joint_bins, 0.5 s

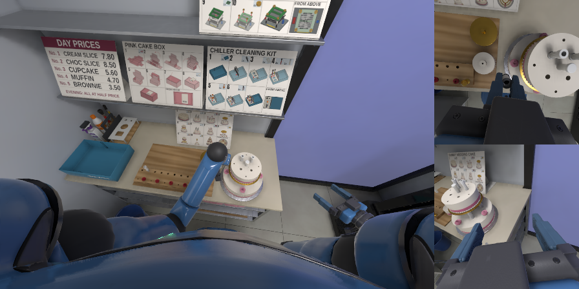R joints 78 -1 107 70 -111 -80, 331 -464 292, 81 42 -41, 46 -89 1, 94. L joints -32 7 119 -8 -107 18, 461 11 282, 34 -5 -94, -17 -98 -1, 17. Torso joints 845. Base. Camera 102 5 940, 58 4 -82, 7 -100 0

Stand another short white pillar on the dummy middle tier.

128 128 128 128 128 128 255 78 175 87 103 110 191 0 128 128 128 128
